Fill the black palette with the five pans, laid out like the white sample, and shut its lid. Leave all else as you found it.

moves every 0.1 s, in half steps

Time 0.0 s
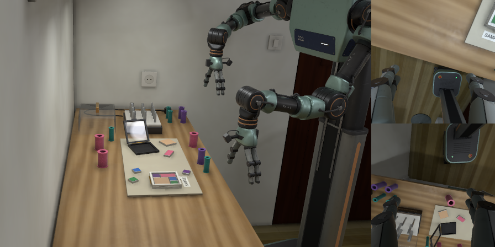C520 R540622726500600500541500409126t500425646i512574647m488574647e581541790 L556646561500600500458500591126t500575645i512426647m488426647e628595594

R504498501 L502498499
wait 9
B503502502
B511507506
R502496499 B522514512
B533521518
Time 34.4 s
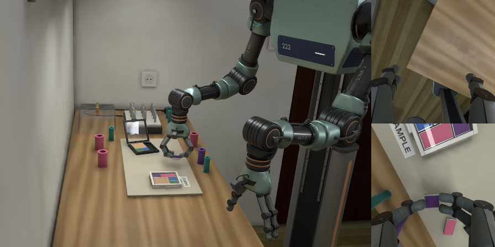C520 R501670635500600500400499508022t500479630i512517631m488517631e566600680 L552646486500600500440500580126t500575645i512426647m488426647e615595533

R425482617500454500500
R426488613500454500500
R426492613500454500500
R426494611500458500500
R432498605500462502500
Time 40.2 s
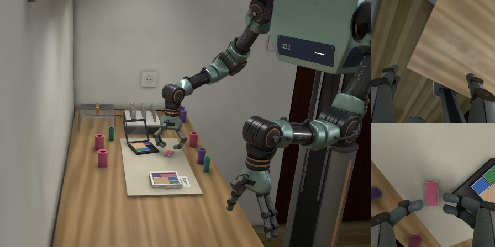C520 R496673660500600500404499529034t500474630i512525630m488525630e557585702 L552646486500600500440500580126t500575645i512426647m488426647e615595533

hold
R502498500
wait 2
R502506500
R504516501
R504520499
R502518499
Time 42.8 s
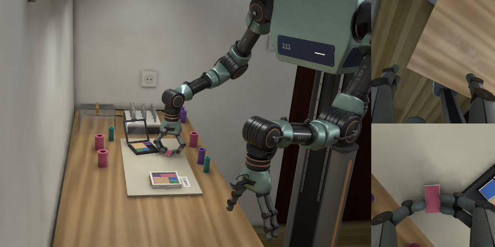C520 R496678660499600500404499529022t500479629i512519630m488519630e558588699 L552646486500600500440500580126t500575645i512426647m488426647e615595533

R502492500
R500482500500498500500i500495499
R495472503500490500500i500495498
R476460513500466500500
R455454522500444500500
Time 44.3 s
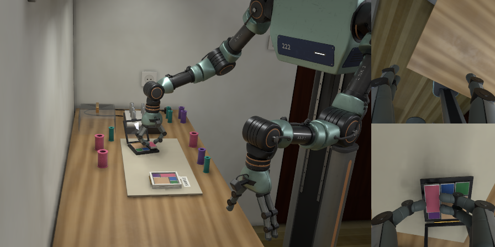C520 R476674669500600500411500455022t500479629i512518631m488518630e545585696 L552646486500600500440500580126t500575645i512426647m488426647e616595533

R505500497
R507502496
R507504496
R504506499
R497504503
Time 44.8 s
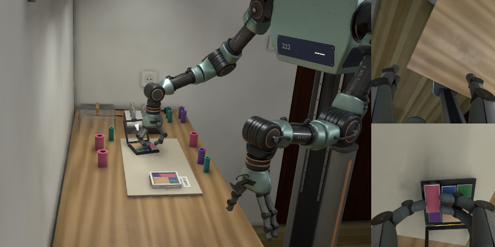C520 R477675668500600500411500455022t500479629i512518631m488518630e545585695 L552646486500600500440500580126t500575645i512426647m488426647e615595533

R494500507
R497500505
R500504502
hold
hold
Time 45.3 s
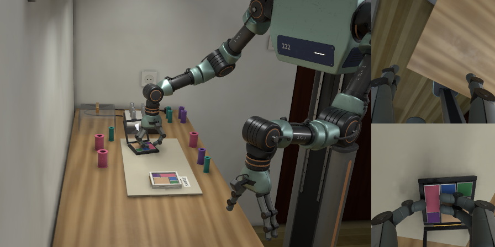C520 R475676669500600500411500455022t500479629i512518631m488518630e544586694 L552646486500600500440500580126t500575645i512426647m488426647e615595533

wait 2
Rt500504498i500496498m500497499
Rt500501500i500499500m500499500
Rt500499500i500501500m500501500
Rt500498500i500502500m500502500
Rt500496500i500504500m500504500
Rt500495500i500506500m500506500
hold
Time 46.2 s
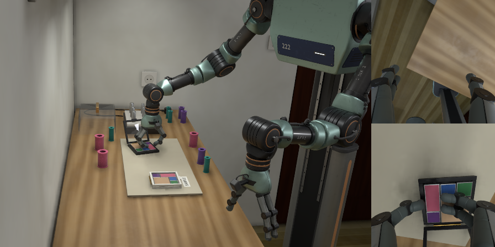C520 R475676669500600500411500455028t500476629i512521631m488522631e544586694 L552646486500600500440500580126t500575645i512426647m488426647e615595533

Rt500498500m500503500
hold
hold
R502494500
R502482500
R500466502
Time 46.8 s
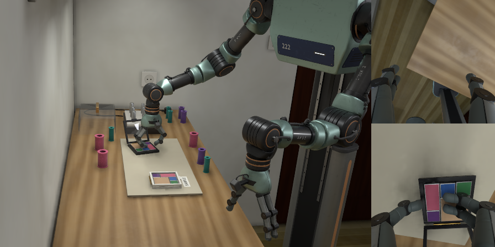C520 R475676669500600500411500455033t500474629i512525631m488524631e544585695 L552646486500600500440500580126t500575645i512426647m488426647e615595533

R488444507
R473426516500498500500
R462426519
R462438519
R469454515
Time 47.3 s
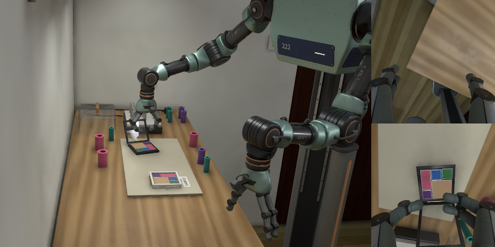C520 R468659673500600500411500454033t500474629i512525631m488524631e538576701 L552646486500600500440500580126t500575645i512426647m488426647e615595533

R481470512
R492484506
hold
hold
hold
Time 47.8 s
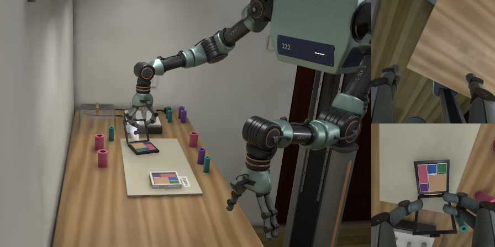C520 R465656675500600500411500454034t500474629i512525631m488524631e536574702 L552646486500600500440500580126t500575645i512426647m488426647e616595533

R497492512t500506500i500496500m500496500
R488484530t500507500i500495500m500495500
R476474556i500495500m500495500
R467468574i500495500m500495500
R457472590i500495500m500495500
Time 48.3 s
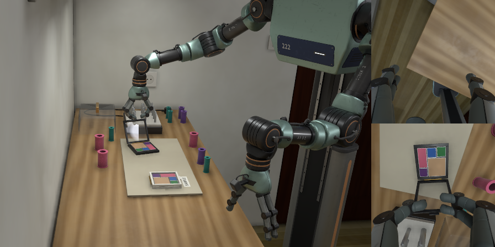C520 R458651687500600500411500454021t500481629i512519631m488519631e533568704 L552646486500600500440500580126t500575645i512426647m488426647e616595533

R454488593t500501500
R462522575t500502500
R478556548t500502499i500497499m500497499
R497564512t500499500i500499500m500499500
R513550481t500503498i500496498m500496498
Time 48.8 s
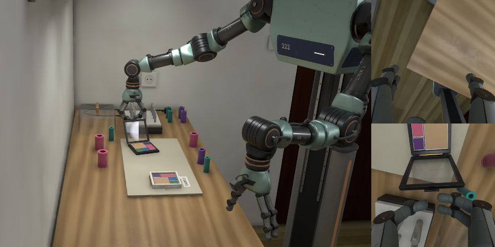C520 R451659701501600499411500455015t500482629i512515630m488515630e525571694 L551646486500600500440500580126t500575645i512426647m488426647e616595533

R522516462t500501500i500501500m500501500
R529484452
R532466446t500500501i500502501m500502501
R536470439
R534482439
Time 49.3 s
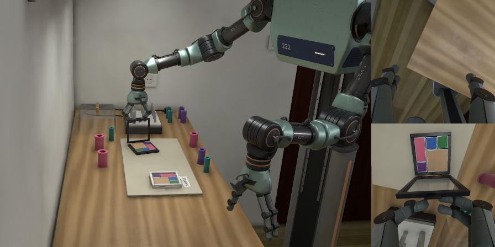C520 R459657687500600500411500454015t500483629i512516630m488515630e533572700 L552646486500600500440500580126t500575645i512426647m488426647e616595533

R533492436
R533504434
R534514439
R533524444
R530532446
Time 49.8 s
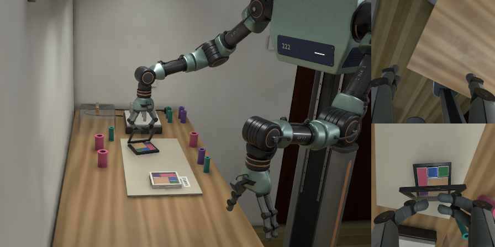C520 R466660673500600500411500454015t500483629i512516630m488515630e538577699 L552646486500600500440500580126t500575645i512426647m488426647e616595533

R527542449
R524548454
R519550466
R515546475
R510534486
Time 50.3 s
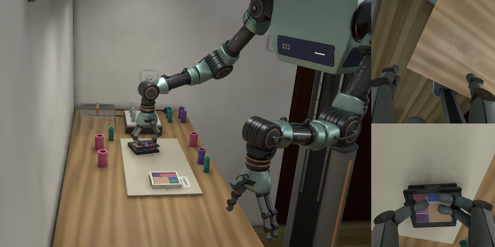C520 R471673662500600500411500454015t500483629i512516630m488515630e541587689 L552646486500600500440500580126t500575645i512426647m488426647e615595533

R508526492
R505518497
R504518499
R502514500
R504512501
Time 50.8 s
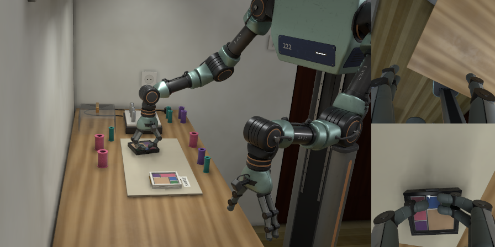C520 R472676661500600500411500454014t500484628i512515629m488515629e542589686 L552646486500600500440500580126t500575645i512426647m488426647e615595533

Rt500499502i500501502m500501502
R504512501
Rt500496502i500505502m500505502
R504502501t500486503i500516502m500515502
R504488501t500476505i500527506m500527506
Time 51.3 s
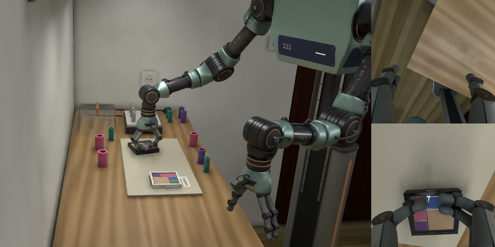C520 R472676661500600500411500454025t500478629i512521630m488521630e542589686 L552646486500600500440500580126t500575645i512426647m488426647e615595533

R508460500t500468510i500530508m500530508
R515430500t500472508i500524507m500525507
R526410494t500494504i500508504m500507504
R537406491t500506500i500496501m500496501
R540416489t500511499i500492500m500492500
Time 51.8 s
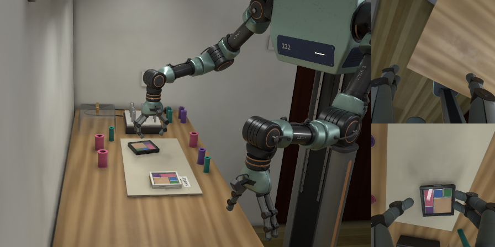C520 R476659660500600500411500454073t500455638i512545639m488544639e543581699 L552646486500600500440500580126t500575645i512426647m488426647e616595533

R534432490t500506499m500494500
R523452491
R516468496
R511482499m500499500
hold
